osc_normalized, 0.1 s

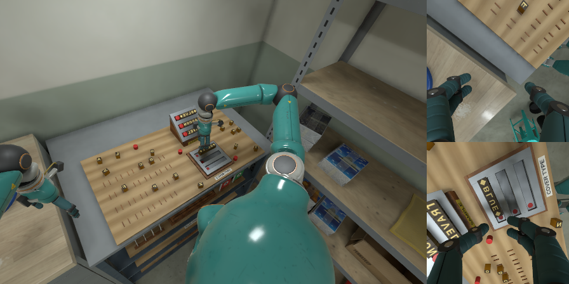R 404 -316 962, 1 0 -100, -80 60 -1, 30, tips 0 -24 145, 12 24 147, -12 23 147. L 525 220 1033, 0 0 -100, -94 -33 0, 93, tips 0 56 145, 12 -54 147, -12 -54 147. Base. Camera 82 196 1657, 30 -59 -75, -80 -58 14

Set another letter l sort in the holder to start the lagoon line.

[0.001, 0.004, 0.014, 0.000, 0.000, 0.000, 0.51, 0.000, 0.000, 0.000, 0.000, 0.000, 0.000, 0.000, 0.000, 0.000, 0.000, 0.000, 0.000, 0.000, 0.000, 0.000, -0.48, 0.000, 0.000, 0.000, 0.000, 0.000, 0.000, 0.000, 0.000, 0.000, 0.000, 0.000, 0.000]
